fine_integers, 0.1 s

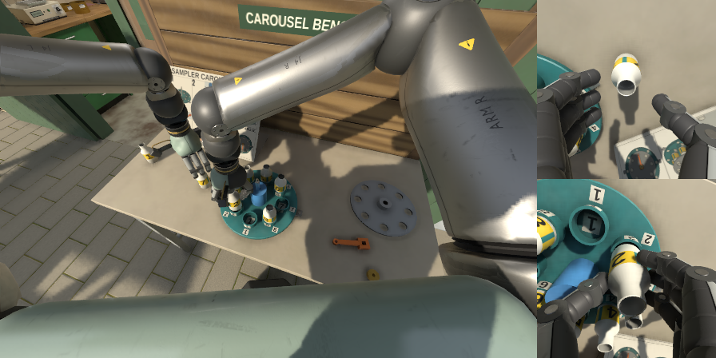R 412 88 106, 1 5 -100, 0 100 5, 36, tips 0 -25 145, 23 19 145, 0 29 147, -23 18 146. L 537 217 117, 0 0 -100, 84 54 0, 54, tips 0 37 145, 23 -35 147, 0 -35 147, -23 -35 147. Base. Camera 128 -3 586, 58 -3 -81, -6 -100 0
41227,8800,10635,-57,31344,734,3561,0,-2471,14450,2303,1902,14546,0,2860,14716,-2303,1810,14552,53668,21737,11741,-15077,-27527,-61,5395,0,3658,14463,2303,-3479,14660,0,-3507,14653,-2303,-3456,14670,0,0,0

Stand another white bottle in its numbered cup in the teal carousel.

41283,8860,10502,-56,31344,724,2095,0,-1566,14208,2303,1798,14559,0,1490,14416,-2303,1885,14562,53625,21801,11243,-15081,-27524,-72,5452,0,3696,14466,2303,-3482,14615,0,-3469,14706,-2303,-3454,14678,5,7,1
